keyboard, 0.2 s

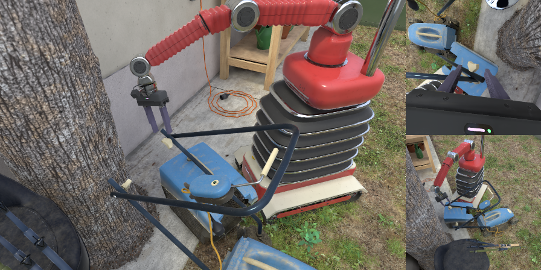R -183 701 856, 20 96 -22, -84 28 46, 64. Camera 1348, -1 65 76, 100 2 0

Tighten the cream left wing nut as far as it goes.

> d1 f4 s1
